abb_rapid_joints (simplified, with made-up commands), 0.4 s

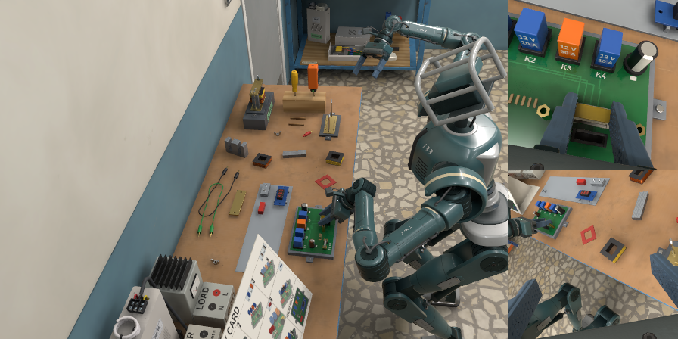R joints 55 116 -37 108 -26 74 -31, 332 -383 301, 42 67 -62, 62 -71 -34, 110. L joints 76 46 -91 133 -145 87 88, 444 141 36, 65 0 -76, -1 -100 0, 33. Torso joints 249. Base. Camera 301 1310 1357, 22 -71 -67, -97 -20 -11
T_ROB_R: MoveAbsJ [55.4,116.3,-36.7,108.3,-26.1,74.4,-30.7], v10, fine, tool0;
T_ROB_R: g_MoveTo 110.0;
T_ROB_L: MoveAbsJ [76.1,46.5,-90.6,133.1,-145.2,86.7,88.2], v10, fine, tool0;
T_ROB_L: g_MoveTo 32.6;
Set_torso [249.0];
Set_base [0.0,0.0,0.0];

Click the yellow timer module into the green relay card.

T_ROB_R: MoveAbsJ [55.5,116.3,-36.9,108.4,-26.1,74.3,-30.8], v10, fine, tool0;
T_ROB_L: MoveAbsJ [76.4,46.6,-90.3,133.3,-144.5,87.0,88.0], v20, fine, tool0;
T_ROB_L: g_MoveTo 47.6;
